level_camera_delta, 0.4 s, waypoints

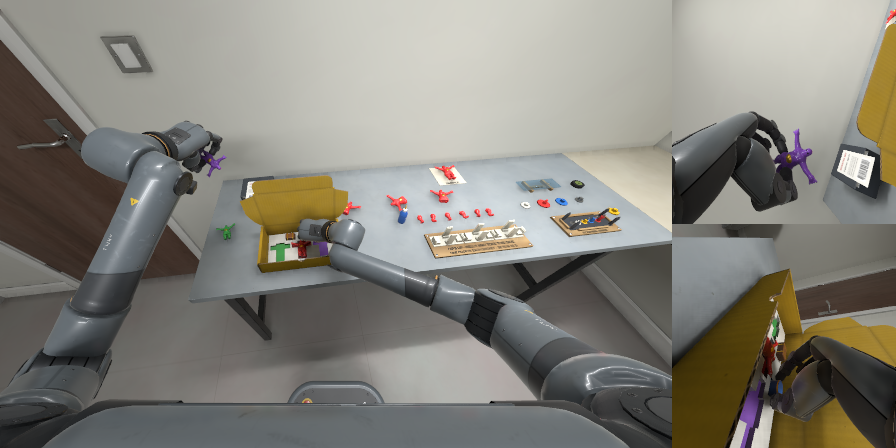R -88 614 475, -9 75 65, -99 -15 4, 9, tips 18 29 124, 25 63 125, 6 45 64, -14 43 57. L -326 326 493, -23 82 53, -40 41 -82, 9, tips 18 -27 108, 25 -62 109, 6 -44 68, -13 -41 60. Base. Head 0 50. Camera 645, 0 77 64, 100 0 0

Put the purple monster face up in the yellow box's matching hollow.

R499501500500500500505t500496500i500503500m500500500r500500500 L500500500500500500497t501498499i500503499m500500500r500500501 B500500500 E503500
